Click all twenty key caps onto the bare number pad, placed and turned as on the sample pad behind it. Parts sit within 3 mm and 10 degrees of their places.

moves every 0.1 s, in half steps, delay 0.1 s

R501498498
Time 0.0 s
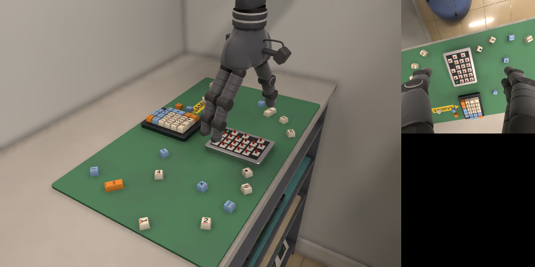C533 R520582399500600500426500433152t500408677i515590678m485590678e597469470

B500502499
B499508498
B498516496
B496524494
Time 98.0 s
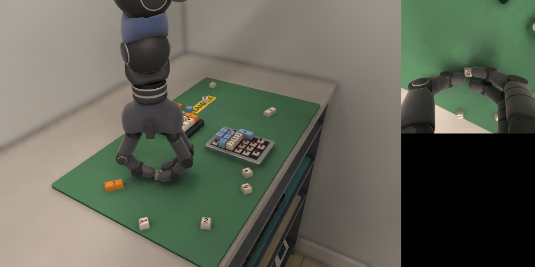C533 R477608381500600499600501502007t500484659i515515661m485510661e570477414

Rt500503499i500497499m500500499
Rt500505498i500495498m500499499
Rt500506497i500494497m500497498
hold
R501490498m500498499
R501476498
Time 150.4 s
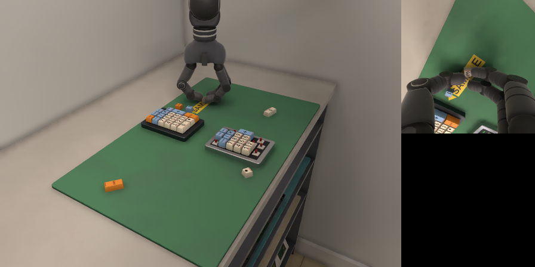C533 R501608464500600500600500497006t500483659i515514661m485509659e593476421

R499488496
R501474498t500506497i500494497m500498499
R501452498i500493496
R499438497
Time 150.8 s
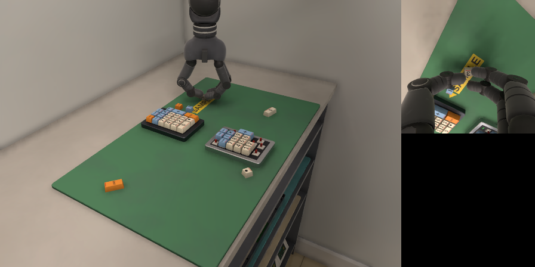C533 R501604464500600500600500497005t500484659i515515661m485508659e593475421

R499458496
R499484497
hold
hold
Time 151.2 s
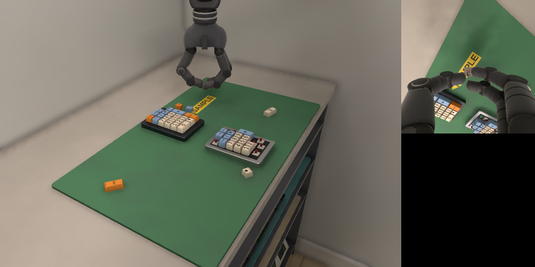C533 R501597464500600500600500497005t500484659i515515661m485507658e595470420

R511498474500524500500
R521498450500550500500
R527498437500564500500
R529496432500572500500
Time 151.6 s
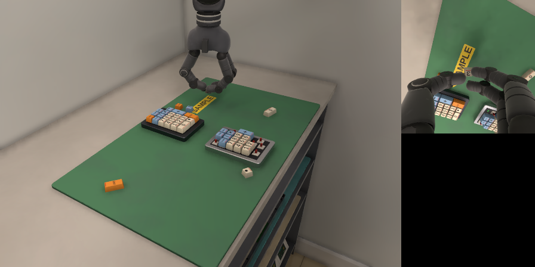C533 R505597455499600500594501467005t500484659i515515661m485507658e603472422

R530498428499578497500
R530498428498578499500
R530498428498578499500
R533498427498578499500
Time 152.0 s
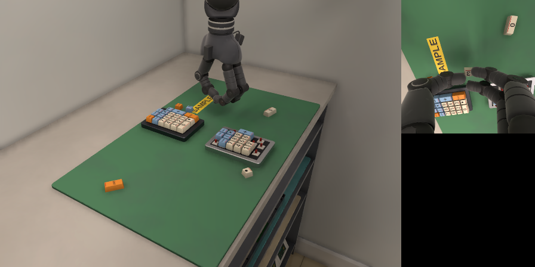C533 R511597441499600501564501423005t500484659i515515661m485507658e612476423

R530498428499576497500
R531498426499578497500
R528496427498578499500e533516502
R530498428498578499500e531516502
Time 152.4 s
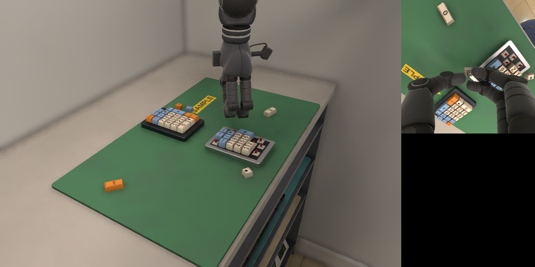C533 R518597426500600501510501400005t500484659i515515661m485507658e621481425

R530498428498576499500e523516501
R526504433498570499500e509486497
R523508444498560499500e501452492
R516508459498542499500e496456492
